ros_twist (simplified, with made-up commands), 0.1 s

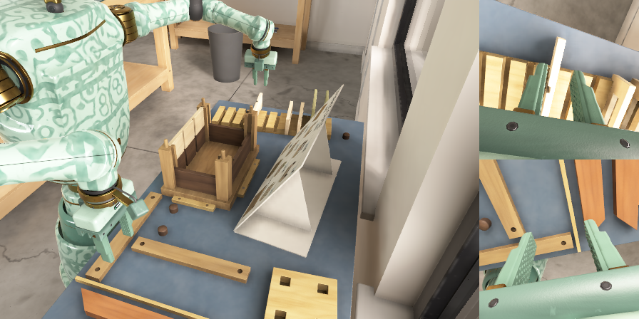R 421 -362 155, 0 -1 -100, -1 -100 1, 56. L 480 482 137, -2 22 -98, 100 9 0, 27. Base. Camera 774 -705 682, -24 76 -60, 95 30 0

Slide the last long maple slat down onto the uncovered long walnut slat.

right_twist: {linear: {x: 0.000, y: 0.000, z: 0.000}, angular: {x: 0.00, y: 0.00, z: 0.00}}
right_gripper: {position: 0.056}
left_twist: {linear: {x: 0.000, y: -0.007, z: -0.077}, angular: {x: 0.00, y: 0.00, z: 0.00}}
left_gripper: {position: 0.027}
cmd_vel: {linear: {x: 0.000, y: 0.000}, angular: {z: 0.00}}
